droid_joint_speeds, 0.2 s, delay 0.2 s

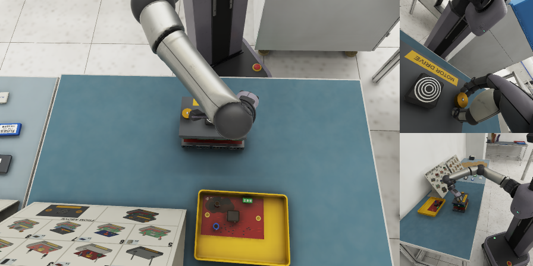R joints 119 49 48 67 -33 -98 -118, 477 -266 122, 0 0 -100, -60 80 0, 33, tips 12 17 104, 20 62 106, 5 62 105, -8 34 55. Torso joints 622. Base. Camera 711 -471 775, -34 13 -93, 47 88 -5

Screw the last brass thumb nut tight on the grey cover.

[0.00, 0.00, 0.00, 0.00, 0.00, 0.00, 0.00, 0.67, 0.002, 0.029, 0.000, -0.005, -0.026, 0.000, 0.000, -0.025, 0.000, 0.000, 0.000, 0.000, 0.000, 0.000, 0.000, 0.00]
